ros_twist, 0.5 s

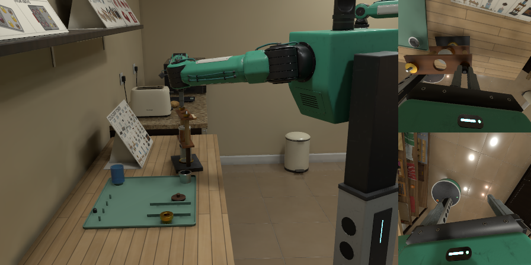R 375 -446 1349, 0 0 -100, 0 -100 0, 110. L 748 321 1150, 0 0 -100, 90 -44 0, 14. Camera -974 1066 1555, 86 -42 -29, -44 -90 -3

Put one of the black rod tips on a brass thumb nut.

right_twist: {linear: {x: -0.001, y: -0.001, z: 0.000}, angular: {x: 0.00, y: 0.00, z: 0.00}}
right_gripper: {position: 0.110}
left_twist: {linear: {x: 0.000, y: 0.001, z: -0.020}, angular: {x: 0.00, y: 0.00, z: 0.00}}
left_gripper: {position: 0.000}
